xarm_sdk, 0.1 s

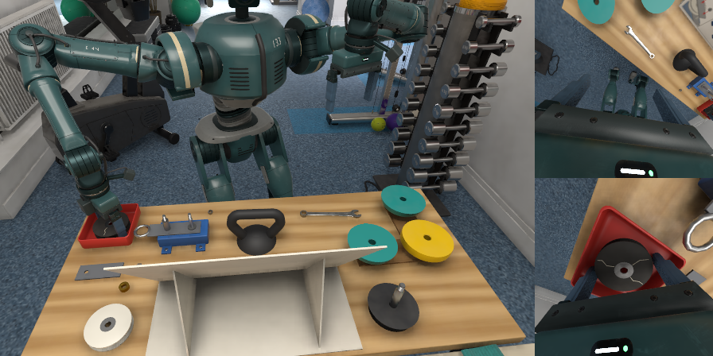R 226 -502 18, 1 0 -100, 93 37 1, 97. L 404 103 311, 0 0 -100, 0 -100 0, 110. Base. Camera 935 -423 655, -68 38 -63, 49 87 0
right.set_servo_cartesian([226.3, -502.4, 17.9, 179.6, 0.0, 111.5])
right.set_gripper_position(746)
left.set_servo_cartesian([403.9, 103.4, 311.2, 180.0, 0.0, 0.1])
left.set_gripper_position(850)
base.move(0.0, 0.0, 0.0)

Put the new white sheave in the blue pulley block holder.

right.set_servo_cartesian([226.3, -502.4, 23.9, 179.6, 0.0, 111.5])
right.set_gripper_position(811)
left.set_servo_cartesian([403.9, 103.3, 311.3, 180.0, 0.0, 0.1])
base.move(-0.1, 0.1, 0.0)
